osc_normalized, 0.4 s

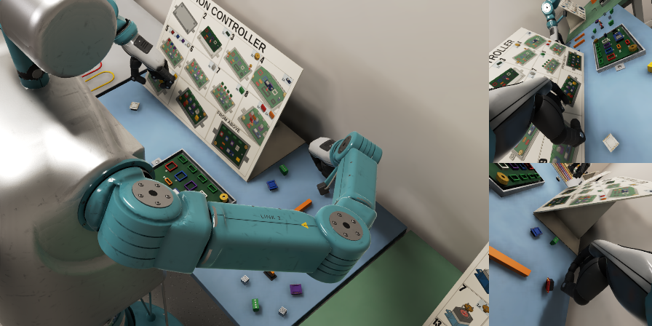R 560 -147 842, 18 -2 -98, 21 98 2, 0, tips 19 39 103, 19 53 105, 7 45 63. L 408 295 881, 2 -2 -100, -50 86 -3, 23, tips 17 -20 106, 17 -73 108, 6 -44 74. Base. Camera -134 -653 1917, 42 47 -78, 76 -65 1

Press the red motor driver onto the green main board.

[-0.349, 0.069, 0.026, 0.012, 0.007, -0.342, 1.00, -0.007, -0.003, 0.018, 0.000, -0.004, 0.021, 0.000, -0.007, 0.075, 0.000, 0.000, 0.000, 0.000, 0.000, 0.000, 0.51, 0.000, 0.000, 0.000, 0.000, 0.000, 0.000, 0.000, 0.000, 0.000, 0.000, 0.000, 0.000]
